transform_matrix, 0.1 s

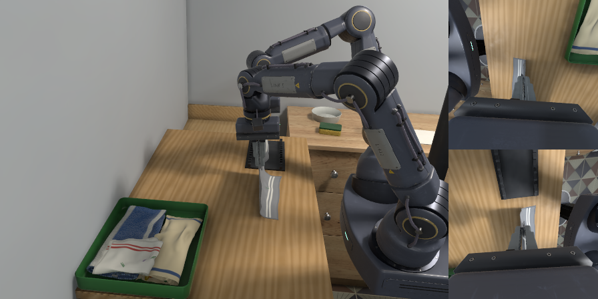R 430 -200 167, -12 1 -99, -99 1 12, 9. L 432 15 180, -12 1 -99, 99 -1 -12, 2. Base. Camera 418 987 706, 10 -88 -46, -99 -13 2
right matrix: -0.014 -0.993 -0.115 0.430 -1.000 0.013 0.009 -0.200 -0.008 0.115 -0.993 0.167; gripper: 0.009
left matrix: 0.016 0.993 -0.116 0.432 1.000 -0.015 0.007 0.015 0.006 -0.116 -0.993 0.180; gripper: 0.002
base: 0.000 0.000 0.000

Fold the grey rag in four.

right matrix: -0.013 -0.995 -0.099 0.450 -1.000 0.013 0.008 -0.200 -0.006 0.100 -0.995 0.153; gripper: 0.006
left matrix: 0.007 0.995 -0.100 0.452 1.000 -0.006 0.005 0.015 0.004 -0.100 -0.995 0.165; gripper: 0.000
